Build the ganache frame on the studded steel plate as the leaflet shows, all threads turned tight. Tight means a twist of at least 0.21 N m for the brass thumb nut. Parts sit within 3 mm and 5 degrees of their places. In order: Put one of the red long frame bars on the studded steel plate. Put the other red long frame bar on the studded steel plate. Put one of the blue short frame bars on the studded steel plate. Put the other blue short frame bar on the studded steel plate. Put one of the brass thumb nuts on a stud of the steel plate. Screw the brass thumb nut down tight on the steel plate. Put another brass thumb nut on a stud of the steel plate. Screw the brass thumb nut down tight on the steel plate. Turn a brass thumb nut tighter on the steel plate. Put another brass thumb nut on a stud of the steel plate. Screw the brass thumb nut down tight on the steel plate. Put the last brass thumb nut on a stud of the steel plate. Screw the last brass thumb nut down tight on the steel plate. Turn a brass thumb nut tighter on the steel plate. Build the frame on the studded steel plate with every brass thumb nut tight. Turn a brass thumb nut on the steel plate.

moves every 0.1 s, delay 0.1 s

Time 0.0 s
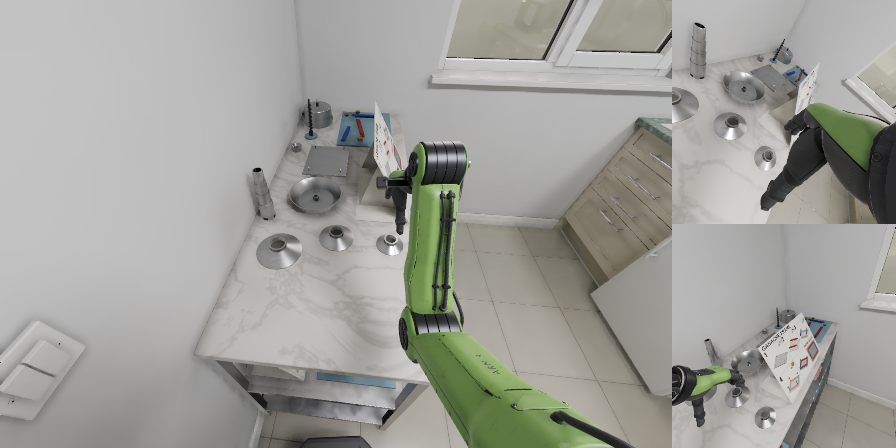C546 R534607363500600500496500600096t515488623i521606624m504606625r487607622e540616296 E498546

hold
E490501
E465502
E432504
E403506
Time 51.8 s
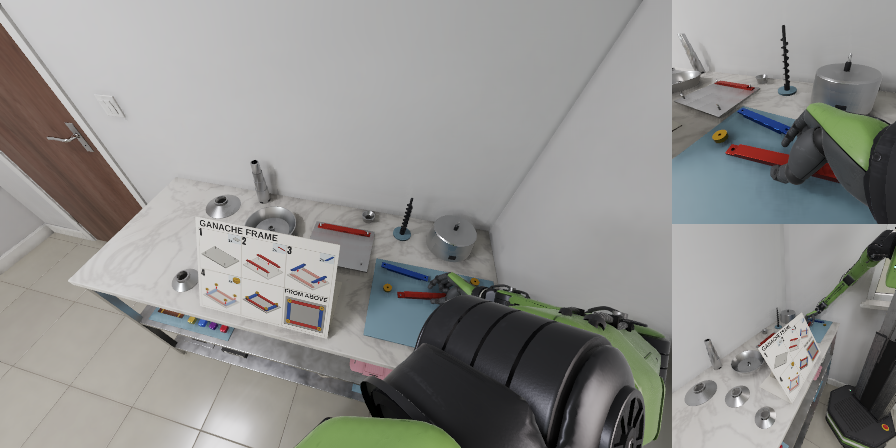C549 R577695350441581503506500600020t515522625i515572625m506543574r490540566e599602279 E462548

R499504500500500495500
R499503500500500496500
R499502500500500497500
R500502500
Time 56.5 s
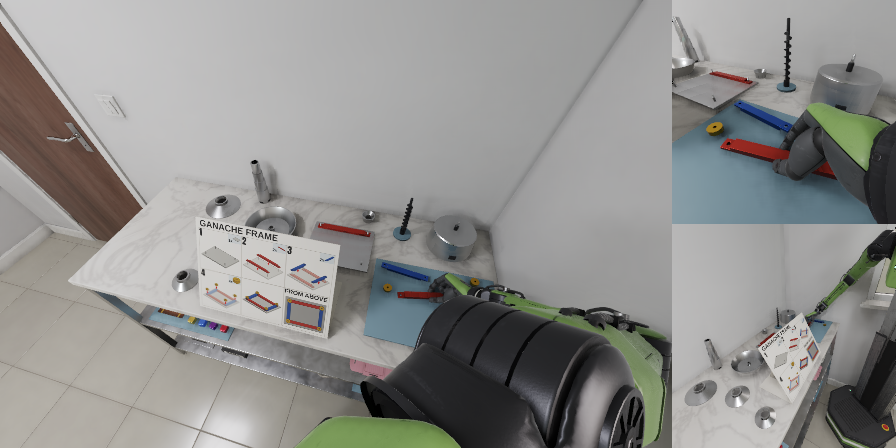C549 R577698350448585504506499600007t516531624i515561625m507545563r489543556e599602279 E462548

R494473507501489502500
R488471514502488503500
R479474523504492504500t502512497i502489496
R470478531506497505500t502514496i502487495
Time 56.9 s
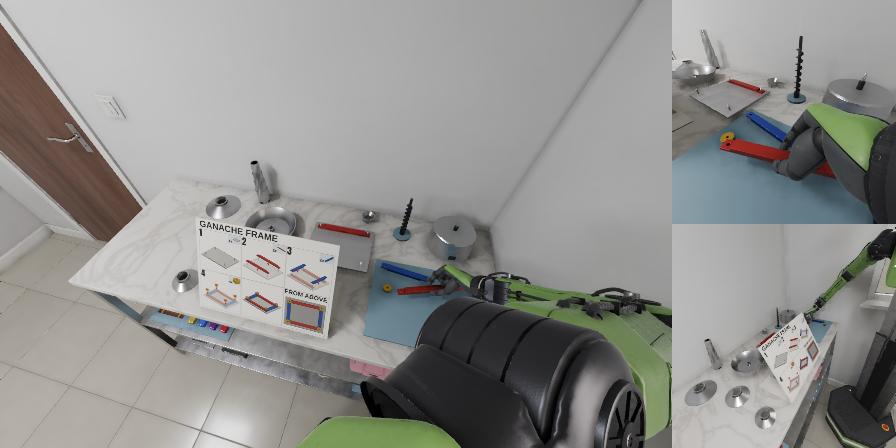C549 R574688353446584497491498600007t515531624i515561625m507545563r489543556e602594284 E462548

R467479535508499506500t502516496i502485495
R467479534508501506500t502518494i503483494
R468479533508502505500t502520493i503481493
R469478533508502505500t502520493i503480492
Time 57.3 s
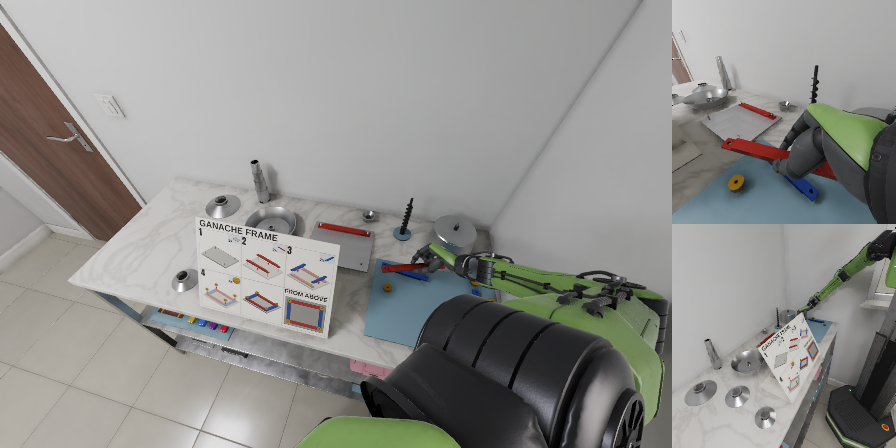C549 R561678367439579503489487599006t516532624i515561625m507545563r489543556e600595290 E462548

R469476533508502506500
R470474532508502506500
R471472531508502505500
R471471530508502505500
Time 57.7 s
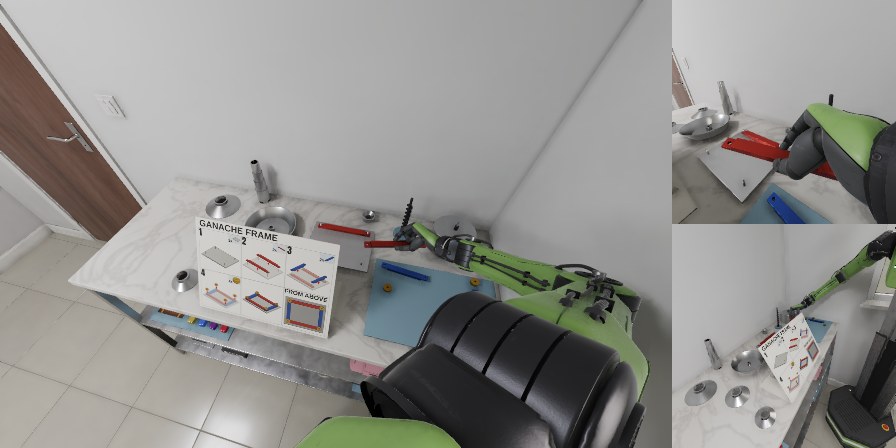C549 R547668381433573514493476597006t516532624i515561625m507545563r489543556e595598294 E462548

R472469529507502506500
R473467528507502506500
R474464527507502506500
R477462525507502505500
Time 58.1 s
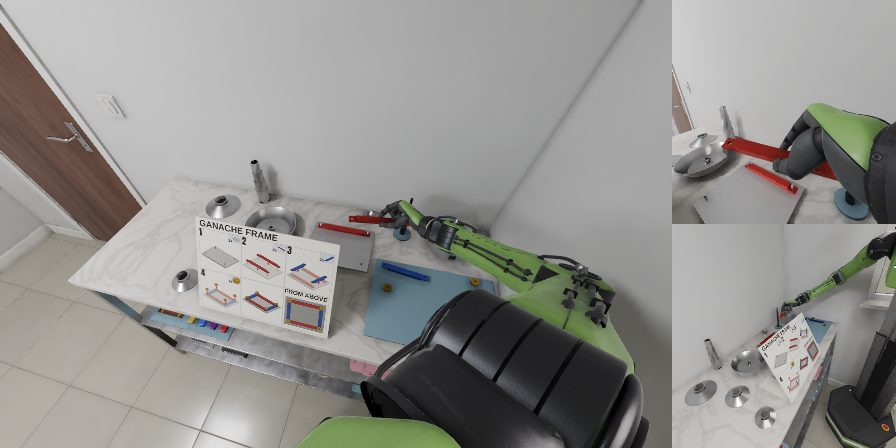C549 R535654394428565523498465594006t516532624i515561625m507545563r489543556e591600299 E462548

R482459523506501502500
R487456521506501499500
R490456524507504496500
R491459527509507494500
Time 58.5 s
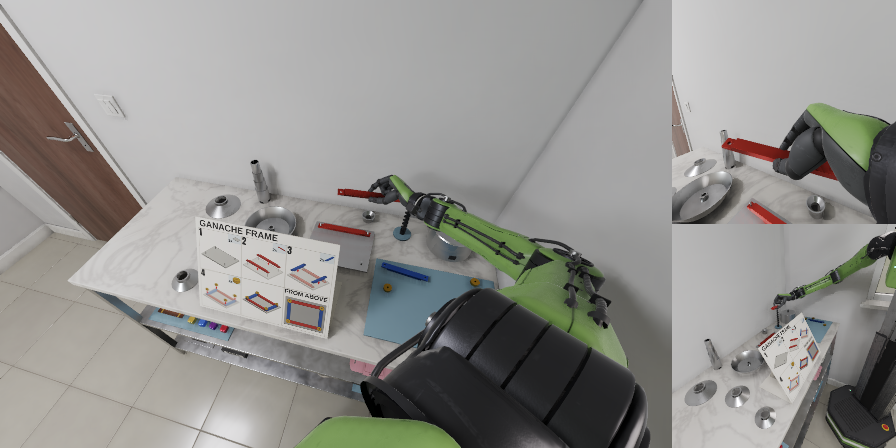C549 R527636405426560530501457590006t516532624i515561625m507545563r489543556e590596305 E462548

R490463522508507494500
R490467514506505495500
R493474508504504497500
R495482505503503498500
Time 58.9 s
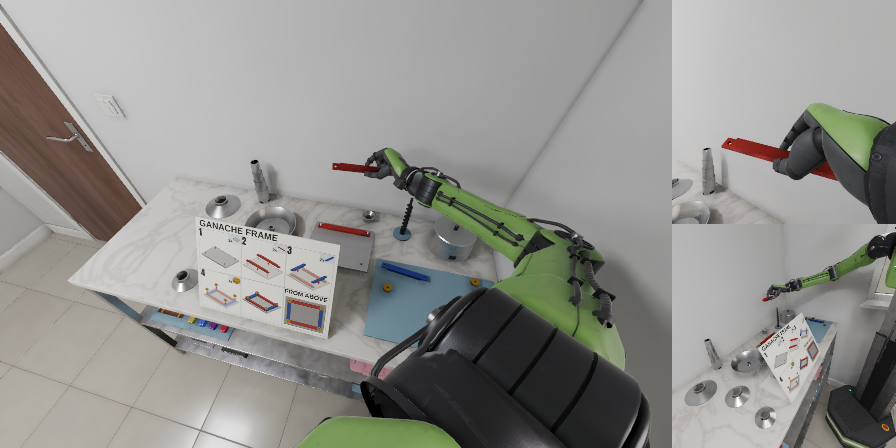C549 R524620414435562543505447585006t516532624i515561625m507545563r489543556e589591310 E462548

R497491502
R499497501
hold
hold
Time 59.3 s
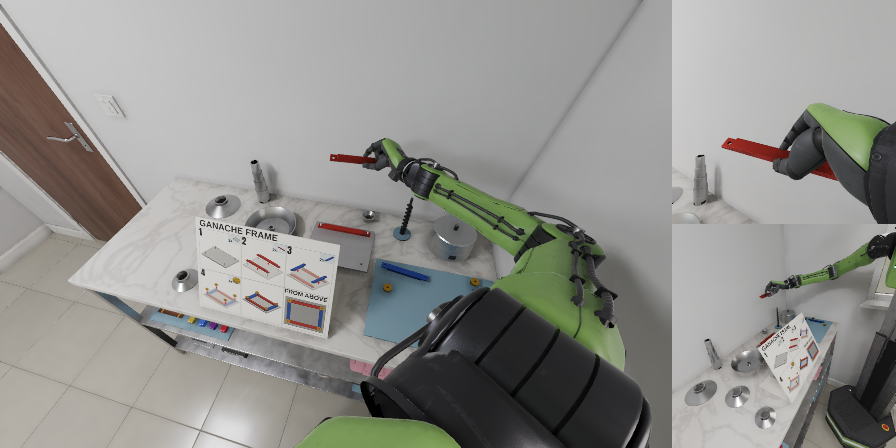C549 R522615416437563546506445583006t516532624i515561625m507545563r489543556e589590311 E462548

B500500501
B499500506
B498500515
B497500525
R498499499 B495500536
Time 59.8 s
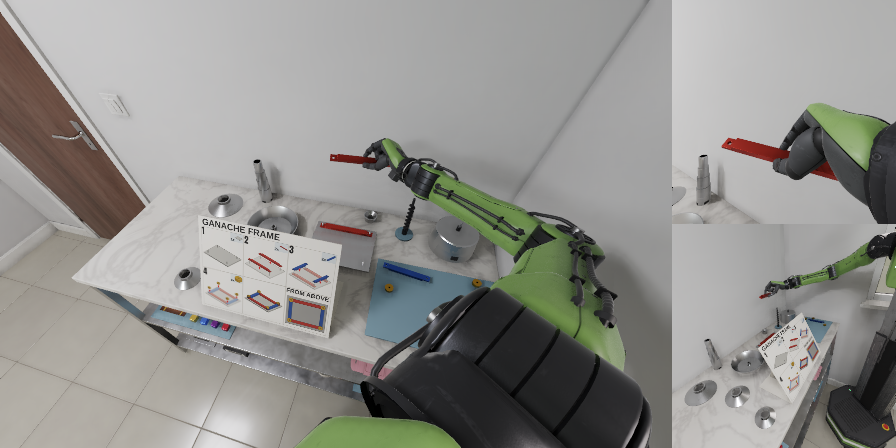C549 R522615416437562546506445583006t516532624i515561625m507545563r489543556e588590311 E462548

B494500545
R498499499 B493500553
B492500561
B491499568
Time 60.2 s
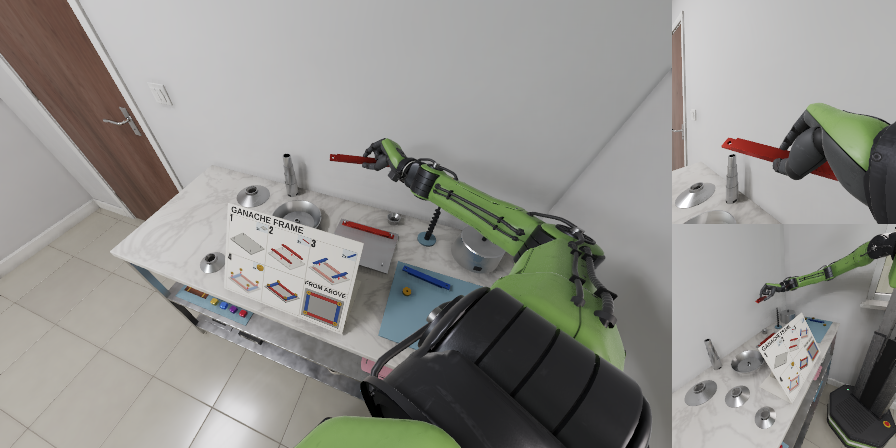C549 R522615416437562546506445583006t516532624i515561625m507545563r489543556e588590311 E462548

R499499499 B490499573
B489499576
R499499499 B489499579
B489499580
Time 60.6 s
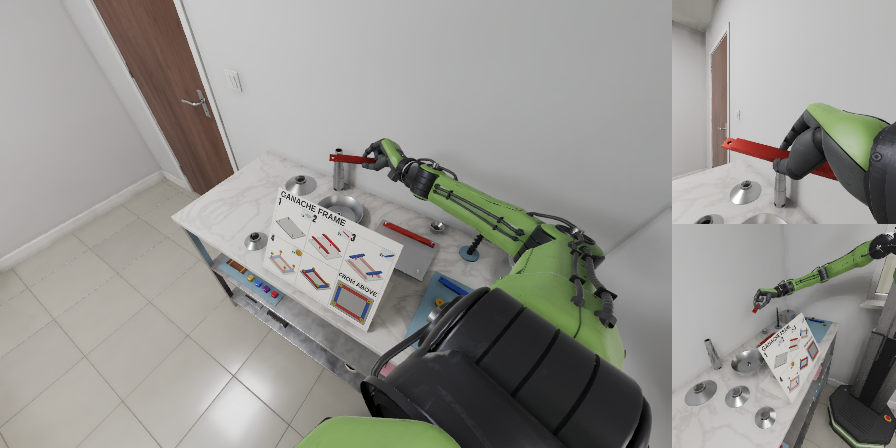C549 R522615415437562546506445583006t516532624i515561625m507545563r489543556e589590311 E462548

B489499580
B489499579
B490499576
B490499571
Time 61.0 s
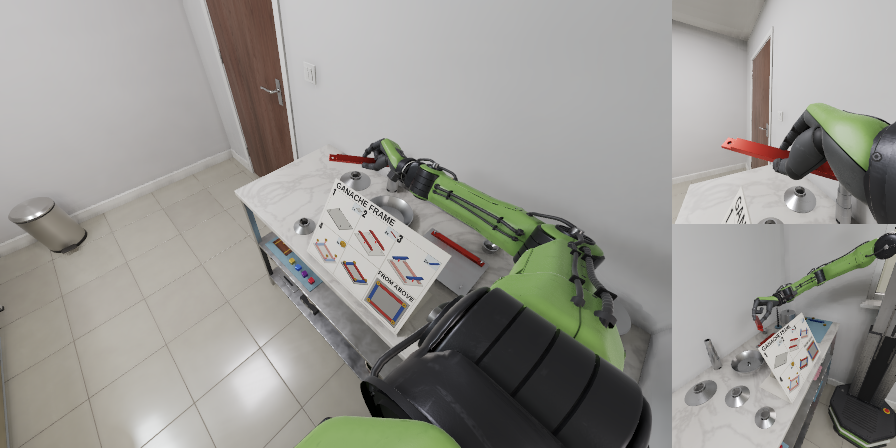C549 R522615415437562546506445583006t516532624i515561625m507545563r489543556e589590311 E462548

B491499566
B492499559
B493499551
R501500500 B494500542
